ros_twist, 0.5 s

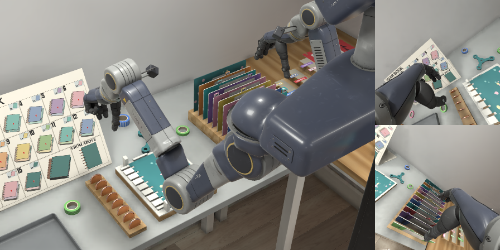R 482 -220 1127, 0 0 -100, 100 0 0, 96, tips 15 -12 123, 21 106 124, 4 106 125, -13 107 122, -28 104 102. L 605 243 1052, -1 0 -100, -100 0 1, 46, tips 15 -15 124, 24 -75 126, 6 -78 125, -10 -40 66, -21 -39 60. Base. Camera -526 851 2049, 62 -48 -62, -59 -81 3

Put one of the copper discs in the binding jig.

right_twist: {linear: {x: 0.000, y: 0.000, z: 0.000}, angular: {x: 0.00, y: 0.00, z: 0.00}}
right_gripper: {position: 0.096}
right_thumb: {thumb_x: 0.000, thumb_y: 0.000, thumb_z: 0.000}
right_index: {index_x: 0.000, index_y: 0.000, index_z: 0.000}
right_middle: {middle_x: 0.000, middle_y: 0.000, middle_z: 0.000}
right_ring: {ring_x: 0.000, ring_y: 0.000, ring_z: 0.000}
right_little: {little_x: 0.000, little_y: 0.000, little_z: 0.000}
left_twist: {linear: {x: 0.048, y: 0.057, z: -0.216}, angular: {x: 0.00, y: -0.01, z: -0.02}}
left_gripper: {position: 0.014}
left_thumb: {thumb_x: 0.000, thumb_y: -0.030, thumb_z: 0.000}
left_index: {index_x: 0.000, index_y: 0.020, index_z: 0.000}
left_middle: {middle_x: 0.000, middle_y: 0.026, middle_z: 0.000}
left_ring: {ring_x: 0.000, ring_y: 0.000, ring_z: 0.000}
left_little: {little_x: 0.000, little_y: 0.000, little_z: 0.000}
cmd_vel: {linear: {x: 0.000, y: 0.000}, angular: {z: 0.000}}
